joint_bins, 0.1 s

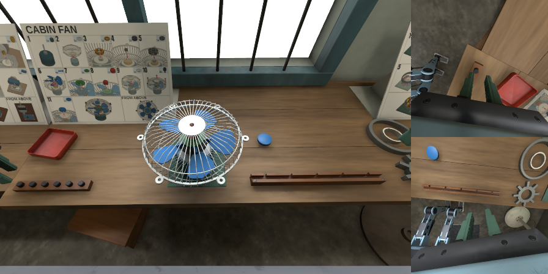R joints 144 76 -98 117 -77 101 23, 414 -386 996, 0 0 -100, 33 -94 0, 27. L joints 109 86 -86 109 87 -84 -53, 414 491 846, 0 0 -100, 97 24 0, 24. Torso joints 367. Base. Head 0 52. Camera 203 0 1261, 62 0 -79, 0 -100 0

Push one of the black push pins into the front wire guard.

128 128 128 128 128 128 128 61 125 128 126 128 126 132 128 50 128 128 128 128 128 128
